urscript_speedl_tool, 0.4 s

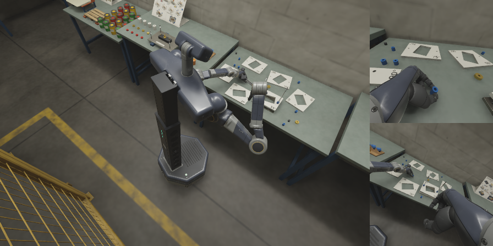R 414 919 781, -13 98 12, 70 0 72, 19, tips 15 23 125, 15 71 125, 7 44 74, -10 40 66, -21 39 60. L 564 1287 1291, 63 73 -28, -40 0 -91, 5, tips 15 -31 124, 16 -59 126, 7 -44 67, -10 -42 60, -21 -40 54. Base. Camera 2105, 0 84 54, 100 0 0

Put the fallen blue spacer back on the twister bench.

speedl(in_tool([0.000, 0.000, 0.000, 0.00, 0.00, 0.00]), a=5) # right
rq_move(204) # right
set_thumb([0.000, 0.000, 0.000]) # right
set_index([0.000, 0.000, 0.000]) # right
set_middle([0.000, 0.000, 0.000]) # right
set_ring([0.000, 0.000, 0.000]) # right
set_little([0.000, 0.000, 0.000]) # right
speedl(in_tool([0.000, 0.000, 0.000, 0.00, 0.00, 0.00]), a=5) # left
rq_move(227) # left
set_thumb([-0.001, 0.022, 0.003]) # left
set_index([-0.005, -0.022, 0.004]) # left
set_middle([0.000, 0.000, 0.000]) # left
set_ring([0.000, 0.000, 0.000]) # left
set_little([0.000, 0.000, 0.000]) # left
set_base([0.000, 0.000, 0.000])
